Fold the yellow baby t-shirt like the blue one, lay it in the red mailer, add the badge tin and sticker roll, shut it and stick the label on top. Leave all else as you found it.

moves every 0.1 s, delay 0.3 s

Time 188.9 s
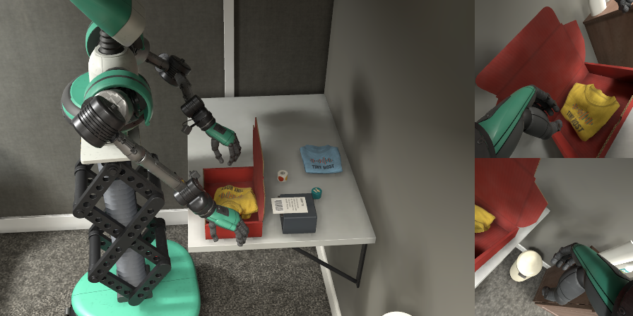C537 R493803551501600500599499510050t515514625i521579625m504579625r487580621l472582609e418690531 L489806646508600497406509532016t515469624i521438626m504438625r487437621l472435609e439771737

L502500504500498500500 B499503490
L501500505500497500500 B499504487
L502499505500497500500 B499504486
L502500506500497500500 B499505484
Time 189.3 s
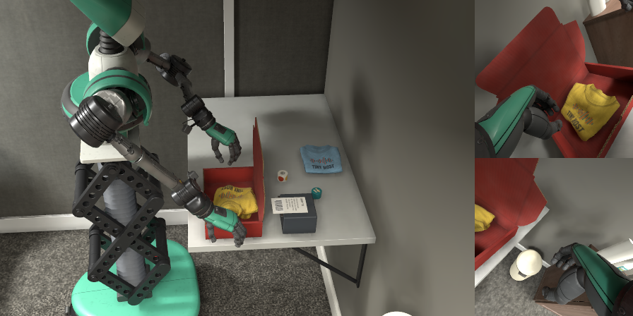C537 R491803550501600500600499509050t515514625i521579625m504579625r487580621l472582609e416690531 L490806646508600497406509532016t515469624i521438626m504438625r487437621l472435609e439771737

L502500507500497500500 B499505483
L502500507500496500500 B499506481
L503500507500496500500 B499505480
L503499507500496500500 B499506479
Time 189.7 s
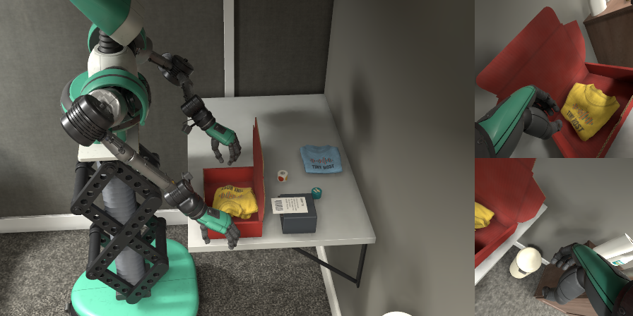C537 R486803548501600500600499505050t515514625i521579625m504579625r487580621l472582609e411690532 L489806646508600497406509532016t515469624i521438626m504438625r487437621l472435609e441771738

L503499508500496500500 B499506478
L503500508500495500500 B498507477
L504500509500495500500 B498507476
L504500510500495500500 B499507475
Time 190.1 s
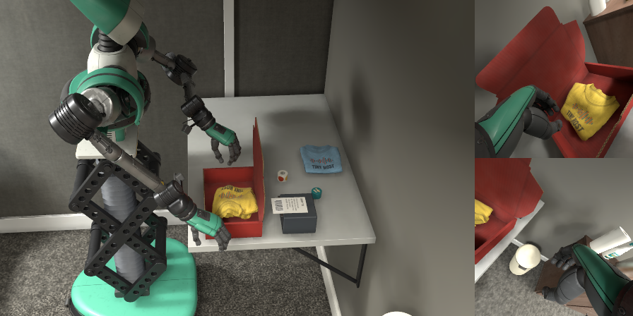C537 R479803546501600500600499499050t515514625i521579625m504579625r487580621l472582609e404690534 L489806646508600497406509532016t515469624i521438626m504438625r487437621l472435609e445771739

L503500510500495500500 B499507475
L503500509500495500500 B499507474
L504500509501495500500 B498507474
L503499509501495500500e501497504 B499507474
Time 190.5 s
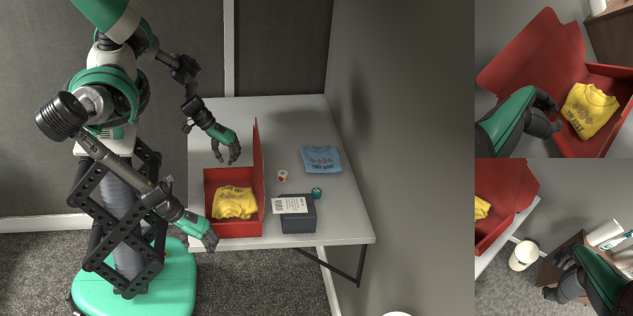C537 R470803543501600500600499492050t515514625i521579625m504579625r487580621l472582609e392690537 L489806646508600497406509532016t515469624i521438626m504438625r487437621l472435609e450771740

L503500509500495500500 B498508475
L504500509500495500500 B498508475
L504500510500495500500 B498507475
L503499509500495500500 B499507475
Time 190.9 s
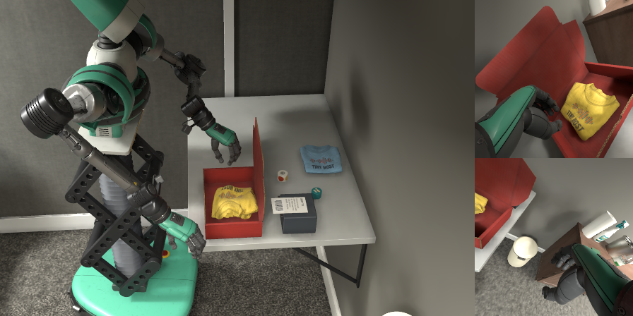C537 R462803541501600500599499485050t515514625i521579625m504579625r487580621l472582609e385690540 L489806646508600498406509532016t515469624i521438626m504438625r487437621l472435609e453771740

L503500508500495500500 B499507476
L504500508500495500500 B499507477
L504500509500496500500 B499506478
L503500508500496500500 B499506479
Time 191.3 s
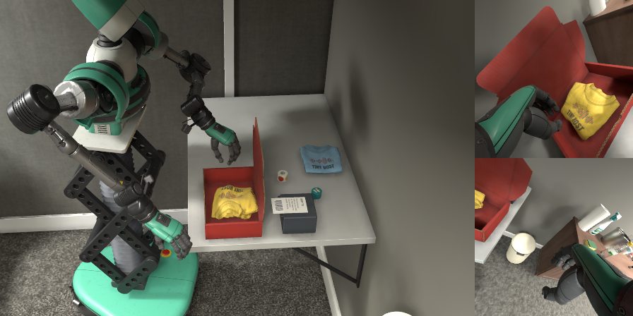C537 R453803540501600500598499478050t515514625i521579625m504579625r487580621l472582609e376690544 L489806646508600497406509532016t515469624i521438626m504438625r487437621l472435609e458771741

L502500507500496500500 B499505480
L502500506500496500500 B499505482
L502500505500497500500 B499505483
L502500505500497500500 B499505485
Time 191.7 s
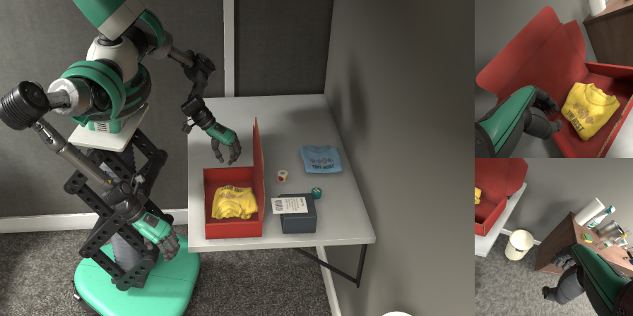C537 R444803539501600500596499471050t515514625i521579625m504579625r487580621l472582609e367690549 L490806646508600497406509532016t515469624i521438626m504438625r487437621l472435609e463771741

L502499505500497500500 B499504486
L502499505 B499503488
L502499503500498500500 B499503490
L501500502 B499502492
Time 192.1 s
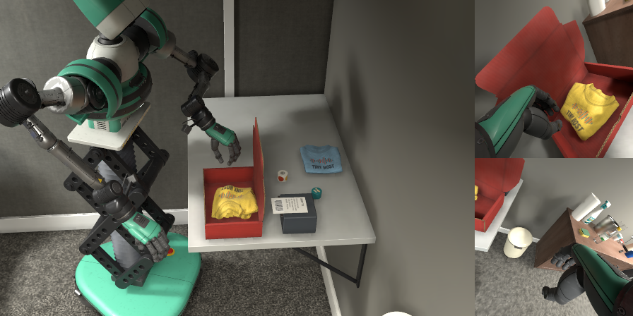C537 R438803539501600500594499467050t515514625i521579625m504579625r487580621l472582609e362690552 L489806646508600497406509532016t515469624i521438626m504438625r487437621l472435609e465771741

L501500502 B500502494
B500501496
L500500501501499500500
L500500500
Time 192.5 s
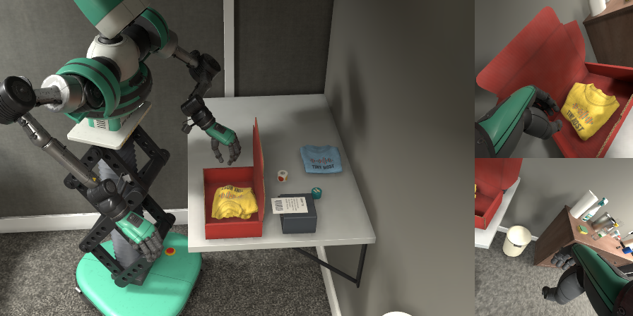C537 R434803539501600500593499464050t515514625i521579625m504579625r487580621l472582609e359690554 L489806646508600497406509533016t515469624i521438626m504438625r487437621l472435609e467771741

L499500499500500500500
hold
hold
hold
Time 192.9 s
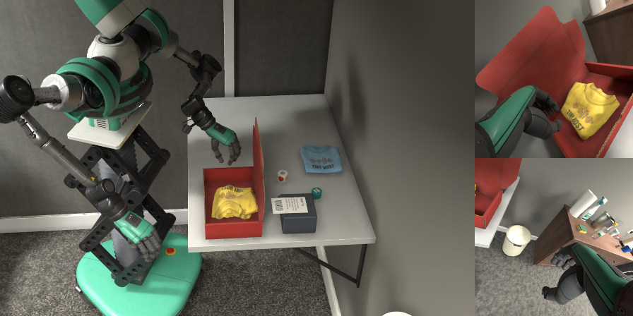C537 R434803539501600500593499464050t515514625i521579625m504579625r487580621l472582609e359690554 L489806646508600498406509532016t515469624i521438626m504438625r487437621l472435609e467771740

R500501500 L500499500
R500505500e497507500 Le502504499
R500509500e495513501 L500498500e504508498
R500514500e496517501 Le505513498
R500516500e496519502 Le507515496
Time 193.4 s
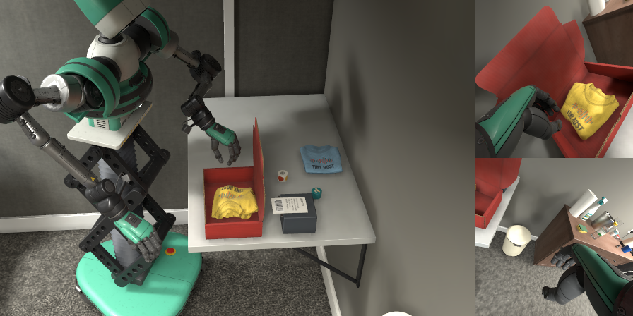C537 R434804539501600500593499464050t515514625i521579625m504579625r487580621l472582609e359690554 L489806646508600497406509533016t515469624i521438626m504438625r487437621l472435609e467771740

R500518501e497521502 Le508517495
R500519501e497522502 Le509519494
R500519500e497521502 Le509518494
R500518499e498521502 L500500500e508518494
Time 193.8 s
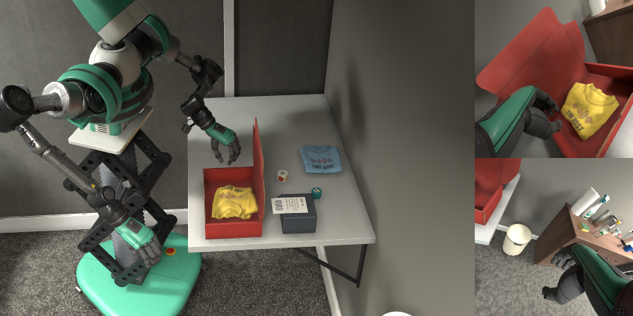C537 R434811539501600500593499464050t515514625i521579625m504579625r487580621l472582609e357699555 L489806646508600497406508533016t515469624i521438626m504438625r487437621l472435609e470777739

R500515500e498518502 Le508515494
R500512500e497515502 L500500500e506513495
R500509500e497512502 L500500500e504509496
Re497508501 Le502505498
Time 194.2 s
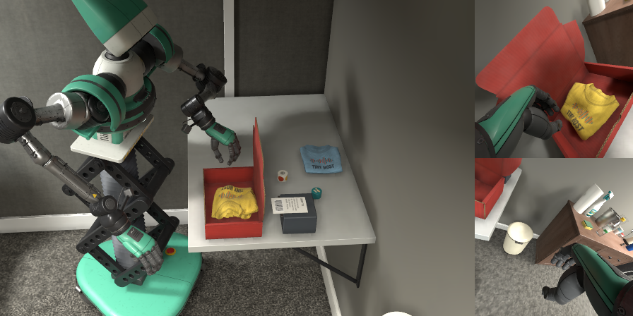C537 R434819539501600500593499464050t515514625i521579625m504579625r487580621l472582609e356707555 L489806646508600497406509533016t515469624i521438626m504438625r487437621l472435609e473785737

hold
hold
hold
hold
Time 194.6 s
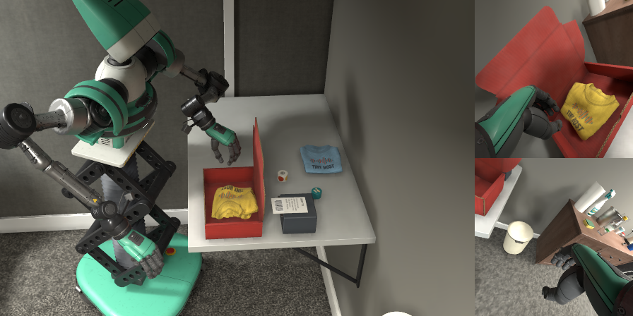C537 R434821539501600500593499464050t515514625i521579625m504579625r487580621l472582609e355711556 L489806646508600497406509533016t515469624i521438626m504438625r487437621l472435609e474787736

Lr500499500
L500501502500502500500t500506500i500494500m500494500r500494500l500494500
L500502503500504501500t500512500i500488500m500488500r500489500l500489500
L501504506501506501500t500516500i500484500m500484500r501488501l500486500
L501505508501507501500t500515500i500486500m500486500r500487500l501488500
L501506511501509501500t500509500r500490500
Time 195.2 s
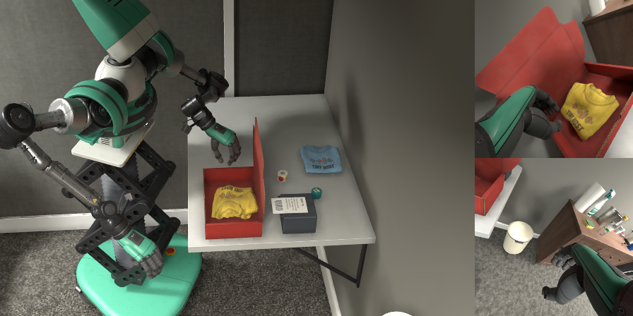C537 R434821539501600500593499464050t515514625i521579625m504579625r487580621l472582609e355711556 L489806646508600497406509534023t515472624i521434626m504434625r487434621l472431609e474787737

L501507514501511502500l500495500
L502508518501513503500
L502508522501514503500
L502509525501515503500
